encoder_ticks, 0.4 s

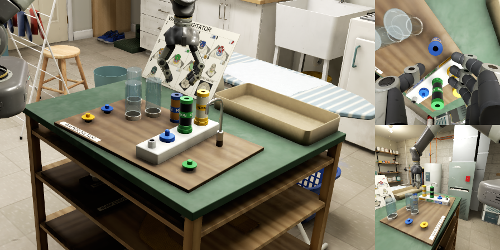R joints -27 44 -3 80 -15 66 12, 647 273 192, 0 0 -100, 99 -12 0, 51, tips 0 -38 176, 30 36 178, 0 36 178, -30 36 178. Torso joints 880. Base. Camera 280 -1326 754, 22 88 -41, 97 -22 5
1741,2551,2012,2955,1875,2794,2186,51,0,-38,176,30,36,178,0,36,178,-30,36,178,880,0,0,2048

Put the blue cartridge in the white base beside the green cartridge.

1730,2586,2017,2966,1893,2738,2218,52,0,-38,176,30,36,178,0,36,178,-30,36,178,880,0,0,2048
